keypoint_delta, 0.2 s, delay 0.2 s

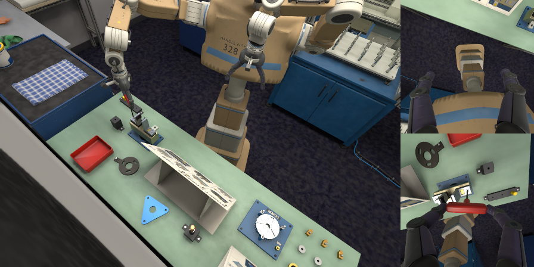R -293 756 706, 1 100 0, -54 1 84, 73, tips 0 -47 146, 0 43 147. L 218 588 674, 0 100 0, -95 0 31, 126, tips 0 75 146, 0 -74 147. Base. Camera 1004, 5 82 57, 100 -6 0

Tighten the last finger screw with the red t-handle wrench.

R502501500417500506579500492t500532493i500455487 L500500500 B500500500
